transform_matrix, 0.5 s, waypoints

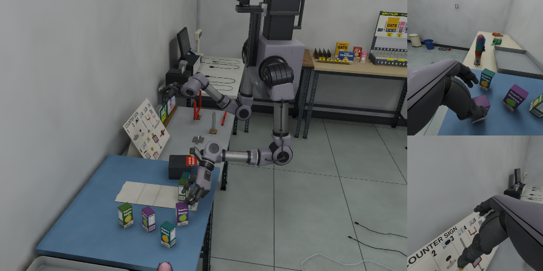R 520 -282 1100, 70 -10 -71, 10 -97 23, 96, tips 15 -12 123, 26 105 124, 5 106 125, -16 106 122, -40 102 103. L 426 424 958, 64 10 -76, 16 -99 0, 54, tips 15 -12 125, 24 -81 126, 5 -81 125, -11 -40 66, -27 -38 59. Base. Camera 494 1604 1865, -10 -88 -47, -100 9 3
right matrix: 0.711 0.097 0.696 0.520 0.228 -0.969 -0.098 -0.282 0.665 0.228 -0.711 1.100; gripper: 0.096; thumb: 0.015 -0.012 0.123; index: 0.026 0.105 0.124; middle: 0.005 0.106 0.125; ring: -0.016 0.106 0.122; little: -0.040 0.102 0.103
left matrix: 0.754 0.159 0.637 0.426 0.120 -0.987 0.104 0.424 0.646 -0.003 -0.764 0.958; gripper: 0.054; thumb: 0.015 -0.012 0.125; index: 0.024 -0.081 0.126; middle: 0.005 -0.081 0.125; ring: -0.011 -0.040 0.066; little: -0.027 -0.038 0.059
base: 0.000 0.000 0.000

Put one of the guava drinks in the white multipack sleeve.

right matrix: 0.711 0.097 0.696 0.520 0.228 -0.969 -0.098 -0.283 0.665 0.228 -0.711 1.100
left matrix: 0.754 0.180 0.632 0.437 0.139 -0.984 0.114 0.425 0.642 0.001 -0.767 0.904; gripper: 0.041; thumb: 0.015 -0.020 0.124; index: 0.023 -0.074 0.125; middle: 0.005 -0.074 0.125
base: 0.000 0.000 0.001
